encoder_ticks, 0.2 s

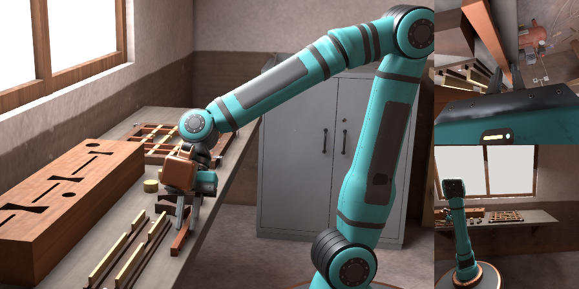R joints -12 -16 135 43 55 -93, 454 213 20, 9 60 -80, -99 16 0, 20. Camera 369 1407 546, 2 -96 -28, -100 -2 1
1910,1863,3585,2542,2673,993,20

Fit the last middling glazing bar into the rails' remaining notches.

1910,1863,3585,2542,2674,994,0
